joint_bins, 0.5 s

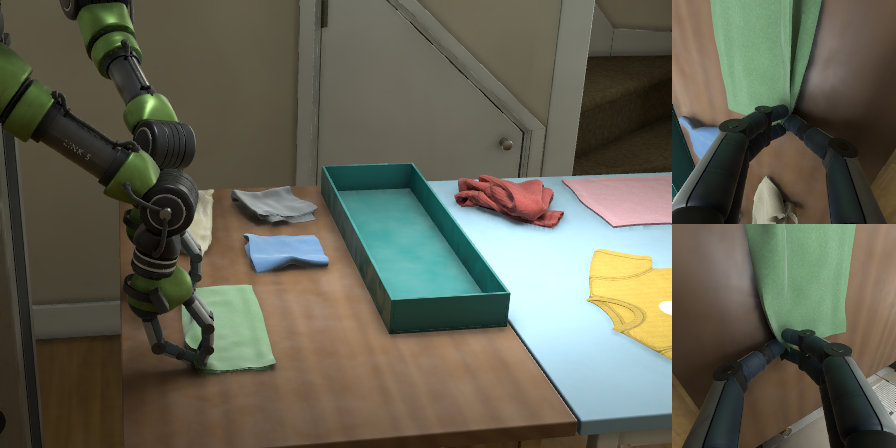R joints 10 -33 89 -3 -70 -9, 195 -236 25, 43 0 -91, 91 0 43, 0, tips 0 -7 145, 12 6 147, -12 4 146. L joints -69 -13 77 15 -70 63, 194 -4 25, 42 0 -91, -91 0 -42, 0, tips 0 9 145, 12 -4 147, -12 -4 146. Torso joints 835. Base. Camera 127 -1543 788, 18 90 -39, 98 -18 4

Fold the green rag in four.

129 125 131 128 128 127 35 128 106 133 128 148 132 128 149 132 123 126 131 128 130 134 38 128 148 132 128 107 132 128 108 131 128 128 128 128
